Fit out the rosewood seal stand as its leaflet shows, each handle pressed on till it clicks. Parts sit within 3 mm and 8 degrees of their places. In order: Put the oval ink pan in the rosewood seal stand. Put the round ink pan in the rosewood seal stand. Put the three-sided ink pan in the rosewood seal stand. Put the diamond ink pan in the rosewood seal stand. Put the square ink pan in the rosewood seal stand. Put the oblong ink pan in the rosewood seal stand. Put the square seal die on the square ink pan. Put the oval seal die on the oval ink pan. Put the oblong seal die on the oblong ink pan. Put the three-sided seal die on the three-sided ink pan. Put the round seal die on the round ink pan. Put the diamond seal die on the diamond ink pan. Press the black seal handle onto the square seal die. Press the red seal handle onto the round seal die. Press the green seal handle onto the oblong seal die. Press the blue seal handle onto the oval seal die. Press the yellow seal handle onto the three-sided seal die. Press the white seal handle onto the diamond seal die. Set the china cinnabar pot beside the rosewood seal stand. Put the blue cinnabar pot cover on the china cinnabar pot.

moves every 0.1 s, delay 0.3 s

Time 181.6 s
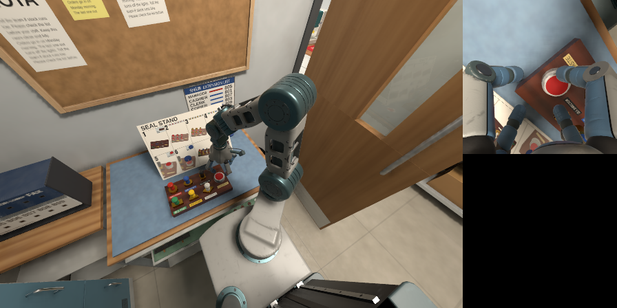C552 R489663357500600499414500449069t500456657i544500658m500544657r456500658e530550322 E474552

R528504544501507499500
R530503543501507499500
R529503543501507500500
R529502543501507500500
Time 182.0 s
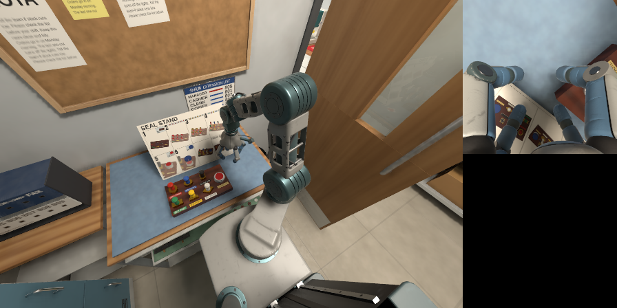C552 R501663376500600499410500457068t500456658i544500658m500544657r456500658e532552328 E474552

R529502543501507500500
R526502544501506500500
R521503547501506500500
R513504549501507500500
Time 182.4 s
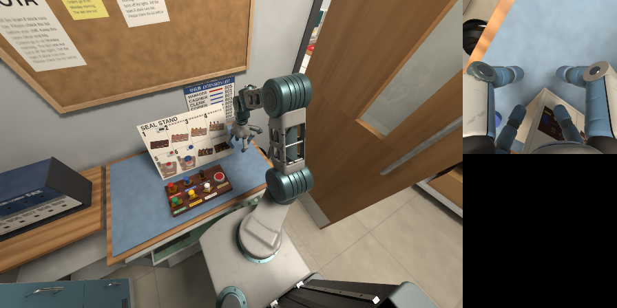C552 R512663392500600499406500466068t500456658i544500658m500544657r456500658e534556339 E474552

R503506549501507500500
R486507545501507499500
R470509539501507499500
R459509532501506500500
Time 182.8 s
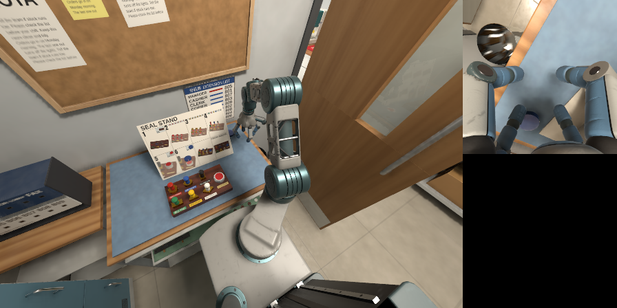C552 R521665412500600499403499475068t500456658i544500658m500544657r456500658e535564352 E474552

R455509526502506500500
R457508519502506500500
R463507513501505500500
R479504507
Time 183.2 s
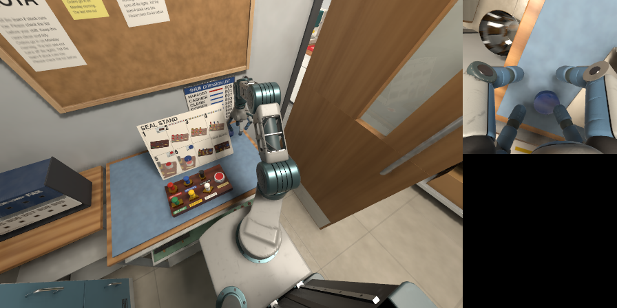C552 R509669430500600498401500486068t500456658i544500658m500544657r456500658e526575365 E474552

hold
hold
hold
R498513499t500506500i495500500m500496500r505500500
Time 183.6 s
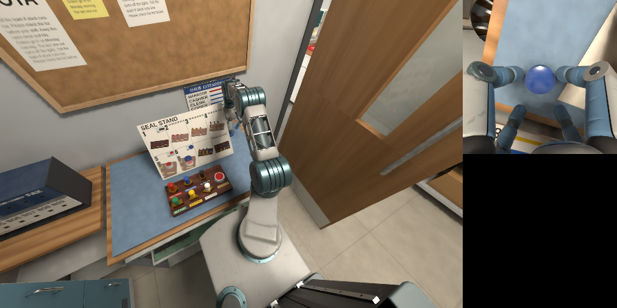C552 R497671435500600499400500491068t500456658i544500658m500544657r456500658e516582370 E474552

R499524499
R500525499t500506500i495500500m500496500r505500500e501512504
R500519500t500506500i495500500m500496500r505500500
R501510500t500506500i495500500m500496500r505500500
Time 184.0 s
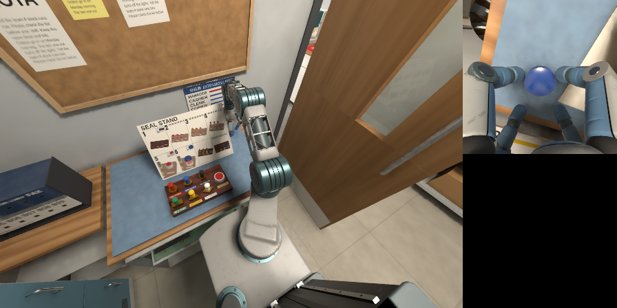C552 R497673435500600500400500491067t500457658i544500658m500543657r456500658e516583371 E474552

Rt500506500i495500500m500496500r505500500
R499500500t500500499i499500500m500501500r505500500
Rt500503499i497500499m500498500r503500499
Rt500507497i491500497m500491497r508500497
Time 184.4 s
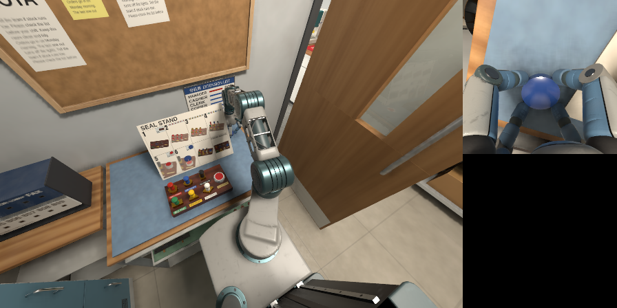C552 R497681435500600499400500491054t500465658i537500658m500538657r463500658e516587372 E474552

Rt500511497i485500495m500485496r513500495
R501499499t500512496i483500494m500483494r516500494
R509494495m500484495
R520487489r515500495
R532483482500499500500
R538482476500498500500
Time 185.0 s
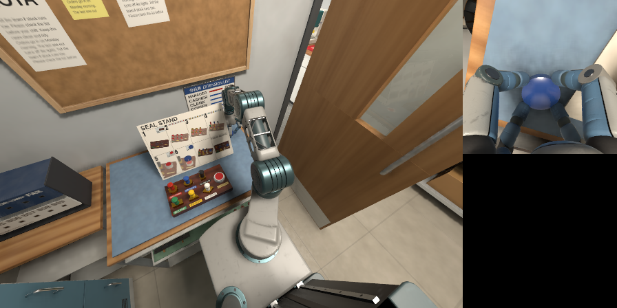C552 R497681435500600500400500491051t500467657i536500657m500537657r465500657e516587372 E474552

R539482470500498500500
R536481466499497500500
R529481461499497500500
R519481457499497500500
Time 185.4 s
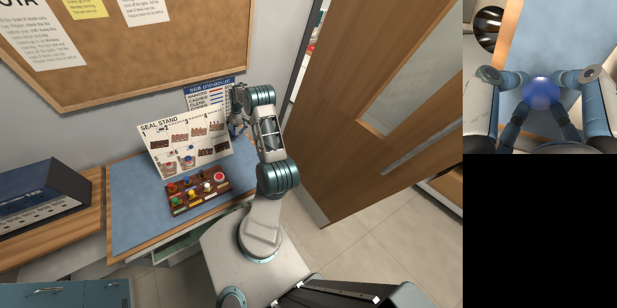C552 R508675428500600500401500490051t500467657i536500657m500537657r465500657e525577366 E474552

R506482453499497500500
R495484451499497500500
R485489451499496499500
R478493453499496499500
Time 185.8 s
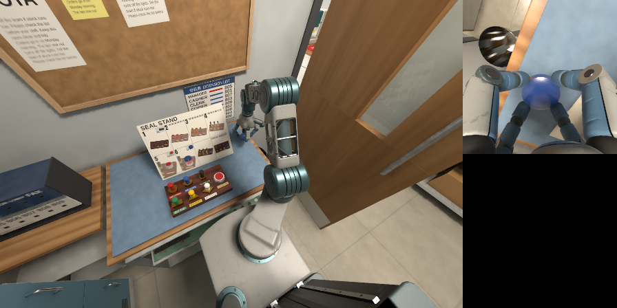C552 R521667412500600501401500486051t500467657i536500657m500537657r465500657e535564351 E474552

R473496455498496500500e499490473
R470499455498496500500
R470501455499496500500
R467503457499496500500
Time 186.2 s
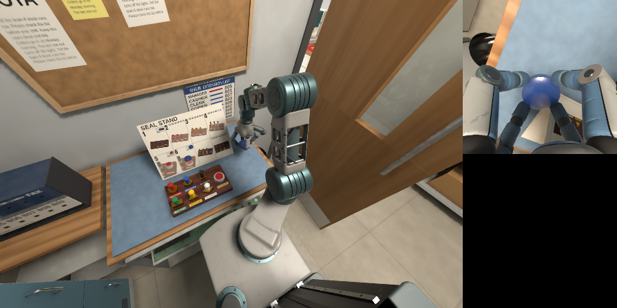C552 R516662391500600501402501480051t500467657i536500657m500537657r465500657e536555336 E474552

R467505458499496500500
R468506458499496501500
R468507458499495501500
R469508460499495500500
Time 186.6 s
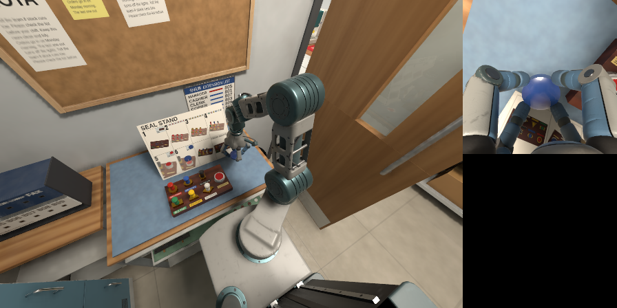C552 R504662372501600500403501475051t500467657i536500657m500537657r465500657e535551326 E474552

R473510467499496500500
R480510475499497500500
R489506486
hold
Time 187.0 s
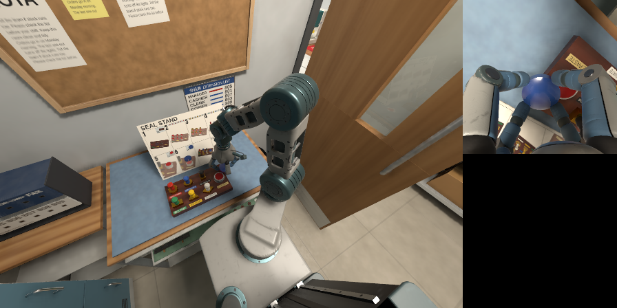C552 R490666354500600500405500468051t500467657i536500657m500537657r465500657e530550321 E474552

hold
hold
R501504500
R502508500
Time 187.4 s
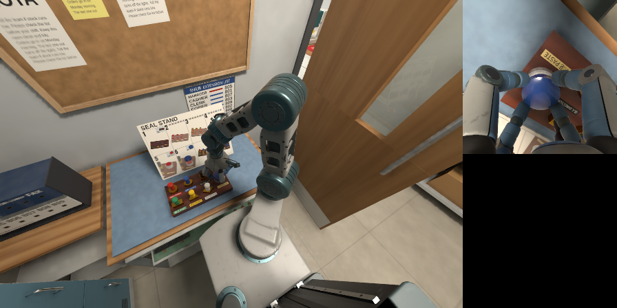C552 R484668347501600500406500466051t500467657i536500657m500537657r465500657e526550321 E474552

R502510500e497505504
R500509500500500501500e499505503
R500505500
hold
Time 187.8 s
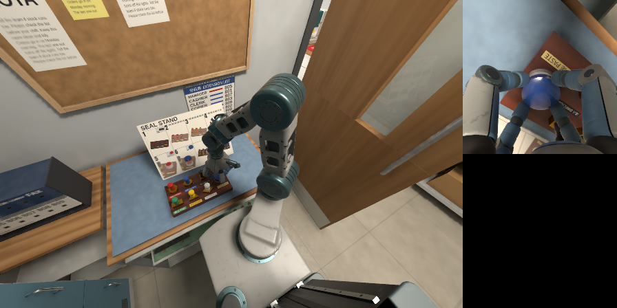C552 R485670347501600499406500466051t500467657i536500657m500537657r465500657e525551322 E474552

hold
R500502500t500505499i492500498m500492498r508500498
Rt500499500i501500500m500499500r501500500
Rt500498500i502500500m500502500r498500500
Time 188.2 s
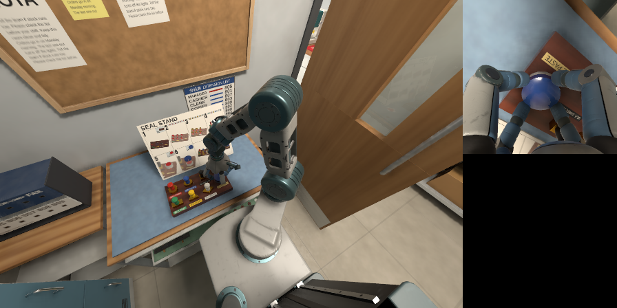C552 R485672347500600499406499466051t500467657i535500657m500537657r465500657e524552323 E474552

R500500500t500496500i504500500m500504500r496500500
R500492500t500488500i510500500m500511500r489500500
R500481500t500480500i518500500m500519500r481500500
R501467500t500484500i514500500m500513500r485500500
R503457501t500492500i508500500m500506500r491500500
R508452504
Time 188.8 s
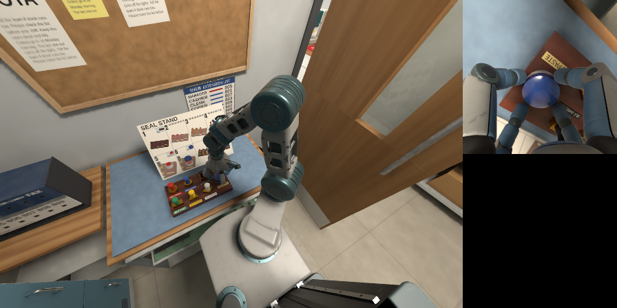C552 R485670347500600499406499466066t500458658i542500657m500544657r458500657e526552322 E474552

R515454508
R527467514
R536481518
R537492519
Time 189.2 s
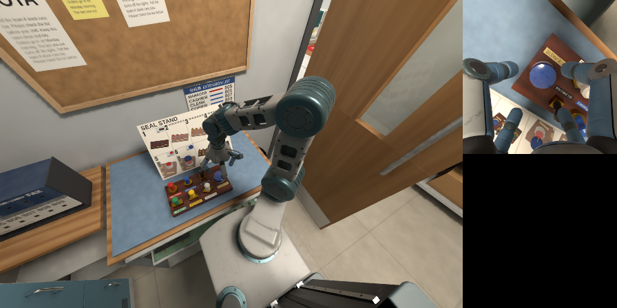C552 R487652348499600500406499466088t500447658i553500657m500554657r447500658e537549315 E474552

R532497516
R519500510
hold
hold
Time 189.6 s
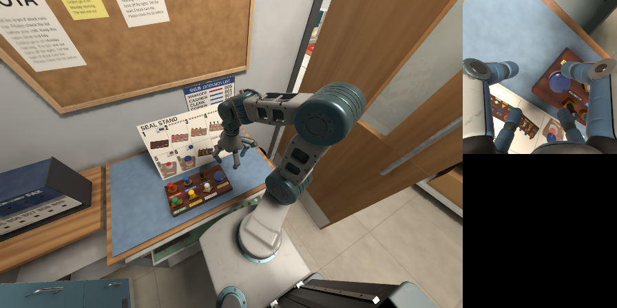C552 R501644356499600499406499466087t500447658i553500657m500553657r447500658e546548309 E474552

hold
hold
hold
hold
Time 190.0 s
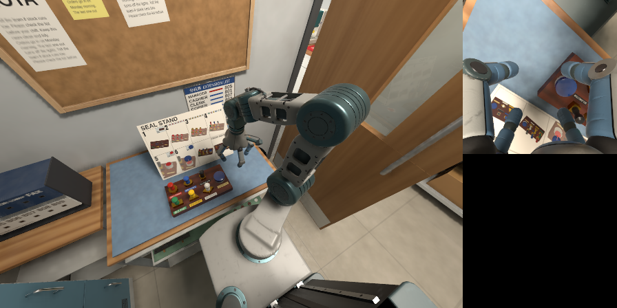C552 R505644357500600499406499466087t500447658i553500657m500553657r447500658e548548309 E474552

hold
hold
hold
hold
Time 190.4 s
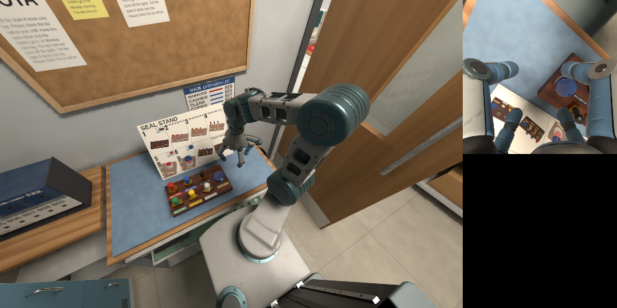C552 R504644357500600499406499466087t500447658i553500657m500553657r447500658e548548309 E474552

hold
hold
hold
hold
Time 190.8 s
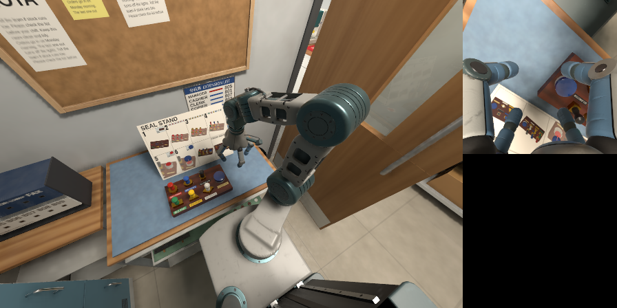C552 R504644357500600499406499466087t500447658i553500657m500553657r447500658e548548309 E474552

done
